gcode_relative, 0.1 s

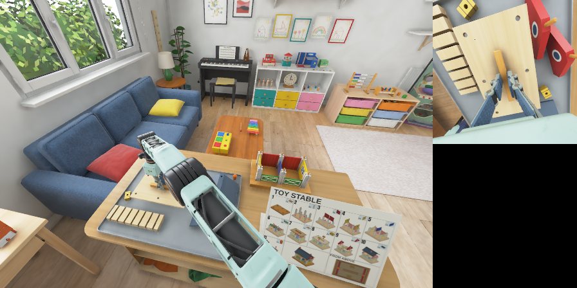R 473 541 99, 0 0 -100, 100 1 0, 15. Base. Camera 3 154 810, 75 17 -63, 22 -97 0

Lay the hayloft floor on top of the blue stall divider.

G91 G1 X3.4 Y-8.9 Z18.5 A0.0 B0.0 C0.0 S8.0
